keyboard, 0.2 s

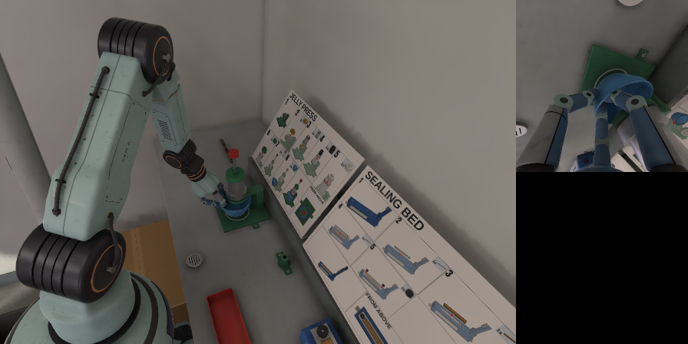R -119 747 687, 40 92 7, 90 -40 18, 1, tips 0 -12 147, 6 3 145, -5 3 146. Base. Camera 1571, 1 66 75, 100 -1 0

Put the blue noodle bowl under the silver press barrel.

> f2 x1
